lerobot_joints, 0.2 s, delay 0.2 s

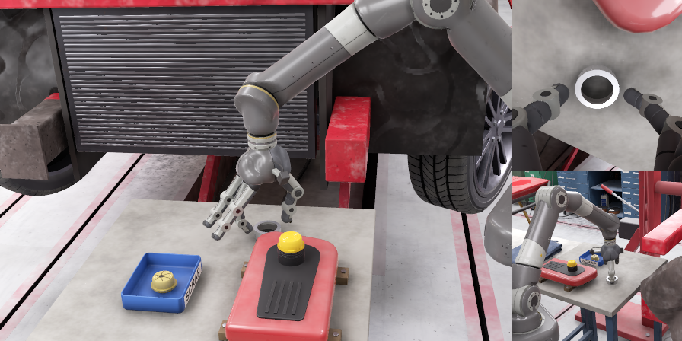R joints -31 36 -10 92 -9 62 -56, 603 230 41, -1 0 -100, 55 84 -1, 69, tips 0 -47 175, 30 124 157, 0 45 178, -30 123 159. Torso joints 698. Camera -128 1284 761, 53 -74 -43, -83 -56 -5
{"j1.pos": -30.6, "j2.pos": 35.7, "j3.pos": -10.5, "j4.pos": 92.3, "j5.pos": -9.1, "j6.pos": 62.0, "j7.pos": -56.1, "grip.pos": 45, "thumb_x.pos": 0.0, "thumb_y.pos": -47.2, "thumb_z.pos": 175.4, "index_x.pos": 30.3, "index_y.pos": 124.4, "index_z.pos": 157.3, "middle_x.pos": 0.0, "middle_y.pos": 45.3, "middle_z.pos": 177.7, "ring_x.pos": -30.3, "ring_y.pos": 122.8, "ring_z.pos": 158.7, "t1.pos": 697.8}

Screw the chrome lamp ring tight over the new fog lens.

{"j1.pos": -30.4, "j2.pos": 36.7, "j3.pos": -10.1, "j4.pos": 93.1, "j5.pos": -8.2, "j6.pos": 59.8, "j7.pos": -55.5, "grip.pos": 46, "thumb_x.pos": 0.0, "thumb_y.pos": -47.6, "thumb_z.pos": 175.4, "index_x.pos": 30.3, "index_y.pos": 124.7, "index_z.pos": 157.4, "middle_x.pos": 0.0, "middle_y.pos": 45.7, "middle_z.pos": 177.8, "ring_x.pos": -30.3, "ring_y.pos": 124.4, "ring_z.pos": 157.2, "t1.pos": 697.9}
